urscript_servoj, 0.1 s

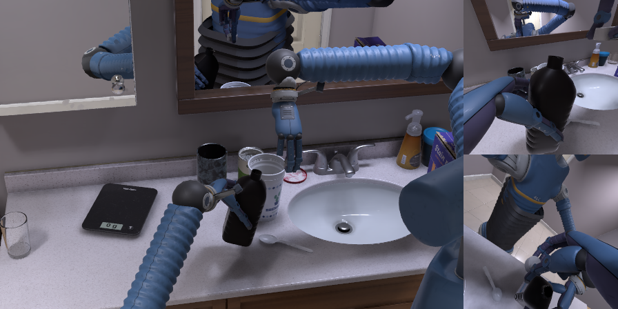R joints -47 123 68 110 149 -87 -80, 544 -258 294, 0 0 -100, -65 76 0, 32, tips 15 18 145, 24 67 143, 7 65 142, -9 36 58. L joints 72 24 -62 106 83 -56 39, 623 -183 146, -39 -51 -77, -69 71 -12, 81, tips 15 6 144, 23 -90 142, 6 -90 142, -11 -91 137. Torso joints 309. Camera -158 965 1239, 49 -68 -55, -81 -59 2
servoj([-0.8246, 2.1486, 1.1855, 1.9229, 2.5953, -1.5170, -1.4006]) # right
rq_move(184) # right
set_thumb([0.015, 0.018, 0.145]) # right
set_index([0.024, 0.067, 0.143]) # right
set_middle([0.007, 0.065, 0.142]) # right
set_ring([-0.009, 0.036, 0.058]) # right
servoj([1.2616, 0.4103, -1.0853, 1.8483, 1.4500, -0.9722, 0.6794]) # left
rq_move(78) # left
set_thumb([0.015, 0.006, 0.144]) # left
set_index([0.023, -0.090, 0.142]) # left
set_middle([0.006, -0.090, 0.142]) # left
set_ring([-0.011, -0.091, 0.137]) # left
set_torso([0.309])

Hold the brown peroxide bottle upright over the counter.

servoj([-0.8678, 2.2248, 1.1940, 1.8798, 2.6019, -1.5334, -1.4873]) # right
rq_move(218) # right
set_thumb([0.016, 0.039, 0.145]) # right
set_index([0.022, 0.055, 0.139]) # right
set_middle([0.006, 0.054, 0.138]) # right
servoj([1.1616, 0.4406, -1.0472, 1.8760, 1.5128, -0.8969, 0.6428]) # left
rq_move(111) # left
set_thumb([0.016, -0.020, 0.148]) # left
set_index([0.022, -0.071, 0.140]) # left
set_middle([0.006, -0.079, 0.141]) # left
set_ring([-0.010, -0.085, 0.137]) # left
